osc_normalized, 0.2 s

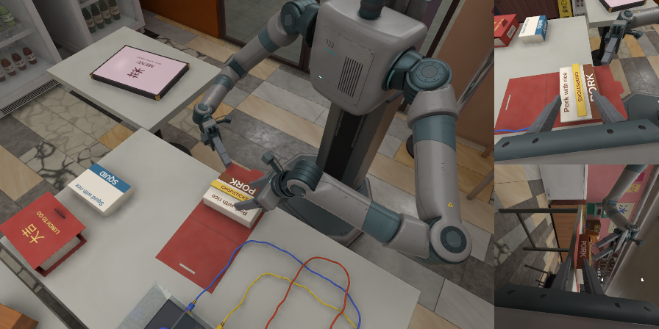R 507 -113 7, 26 96 -9, 15 5 99, 27. L 576 68 86, 20 -59 -78, -95 -32 0, 77. Base. Camera 923 478 922, -40 -47 -79, -76 65 0

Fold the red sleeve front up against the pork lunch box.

[0.018, 0.066, -0.010, 0.003, 0.003, 0.002, 0.63, 0.087, 0.001, 0.011, -0.001, 0.007, 0.005, -0.83, 0.000, 0.000, 0.000]
